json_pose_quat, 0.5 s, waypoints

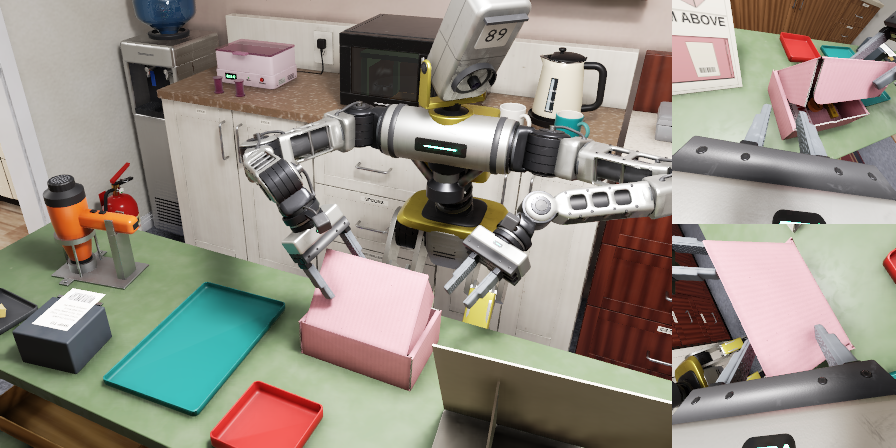R 523 -49 149, -11 51 -85, 90 -31 -30, 82. L 465 150 129, 72 -44 -53, -46 -88 11, 36. Base. Camera 1337 323 770, -78 -37 -50, -42 91 -2
{"right": {"position": [0.523, -0.049, 0.149], "rotation": [0.252, -0.804, -0.529, -0.099], "gripper": 0.082}, "left": {"position": [0.465, 0.150, 0.129], "rotation": [0.160, 0.857, -0.181, 0.455], "gripper": 0.036}, "base": [0.000, 0.000, 0.000]}

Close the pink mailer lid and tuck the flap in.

{"right": {"position": [0.508, -0.051, 0.122], "rotation": [0.163, -0.785, -0.557, -0.217], "gripper": 0.081}, "left": {"position": [0.478, 0.173, 0.145], "rotation": [0.320, 0.852, -0.164, 0.380]}}
